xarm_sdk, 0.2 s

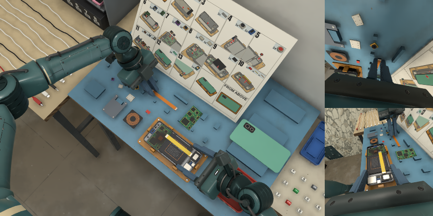R 430 75 42, 1 84 -55, 100 0 2, 64. L 530 290 16, 3 -51 -86, 100 0 3, 9. Base. Camera 260 39 861, 27 21 -94, 63 -78 1
right.set_servo_cartesian([429.6, 74.8, 42.2, 178.3, -56.9, 91.1])
right.set_gripper_position(493)
left.set_servo_cartesian([530.1, 290.2, 15.9, 177.8, 30.7, 88.9])
left.set_gripper_position(72)
base.move(0.0, 0.0, 0.0)

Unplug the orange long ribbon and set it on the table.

right.set_servo_cartesian([428.5, 73.0, 28.5, 180.2, -55.1, 89.6])
right.set_gripper_position(492)
left.set_servo_cartesian([530.1, 290.1, 11.9, 178.2, 30.4, 89.1])
left.set_gripper_position(173)
base.move(0.0, -0.1, 0.0)
